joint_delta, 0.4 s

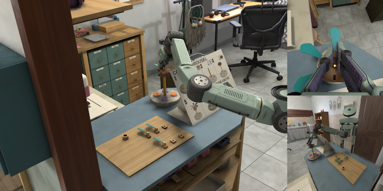R joints -5 103 74 68 97 75 -22, 852 -402 215, 44 -42 -79, -69 -73 0, 7. Torso joints 614. Base. Camera 397 1174 883, 31 -83 -46, -95 -31 -7

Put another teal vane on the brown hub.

R525534548505560536299493 B500500500
